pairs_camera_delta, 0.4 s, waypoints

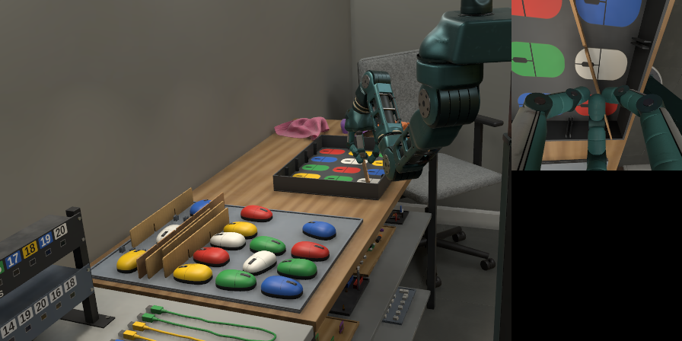R 323 -32 1938, 15 95 26, 64 11 -76, 12, tips 0 -18 152, 14 8 152, 8 -4 139. Base. Camera 701, -7 -94 -32

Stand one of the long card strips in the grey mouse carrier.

position x=+10 y=-21 z=+57 rotation rx=-3.0 ry=-25.7 rz=-5.4 grip=+8 index index_x=+3 index_y=+2 index_z=+0 middle middle_x=-23 middle_y=+14 middle_z=+13 | base forward=+0 left=+0 turn_left=+0.0
